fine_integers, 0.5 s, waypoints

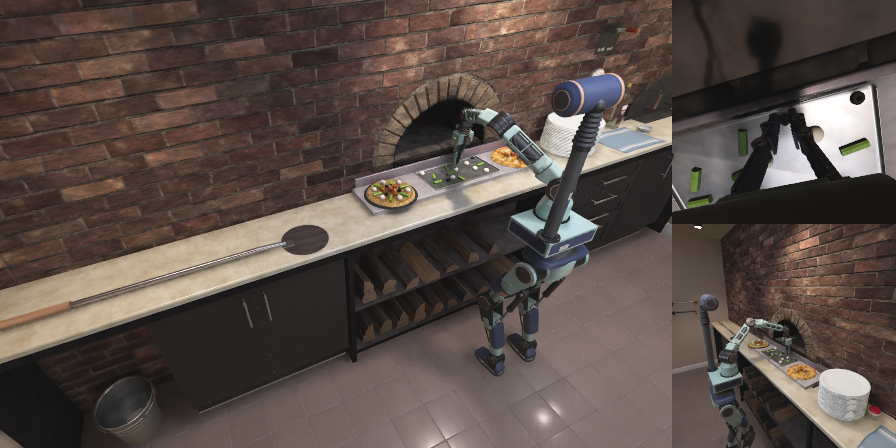R 654 39 29, 14 0 -99, 1 -100 0, 18. Base. Camera -863 1353 1030, 75 -28 -60, -38 -92 -5
65367,3922,2922,31301,160,2170,1797,0,0,0

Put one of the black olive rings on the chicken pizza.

64602,2074,6922,31298,164,2179,1623,32,-51,10
